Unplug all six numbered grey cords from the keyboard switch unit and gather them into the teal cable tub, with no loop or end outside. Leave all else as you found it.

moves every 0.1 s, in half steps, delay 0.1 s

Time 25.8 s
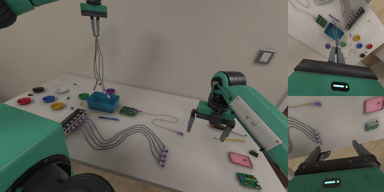C529 R566591346500600499595500469110e582560258 L442527437500600499402500479007e368506390

L490508511502540500500
L494506501500536500500
L496504499500522500500
hold
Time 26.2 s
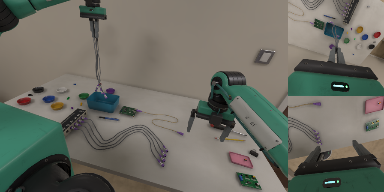C529 R566591346500600499595500469110e582560258 L440529440500600499400500507007e367509393

hold
hold
hold
hold
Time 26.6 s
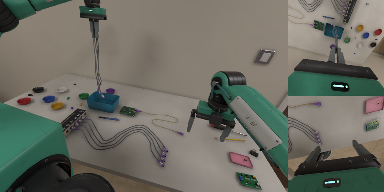C529 R566591346500600499595500469110e582560258 L440529440500600499401500510007e367509393

hold
hold
hold
hold
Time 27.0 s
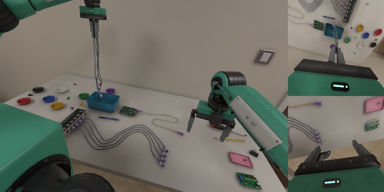C529 R566591346500600499595500469110e582560258 L440529440500600499401500510007e367509393

hold
hold
hold
hold
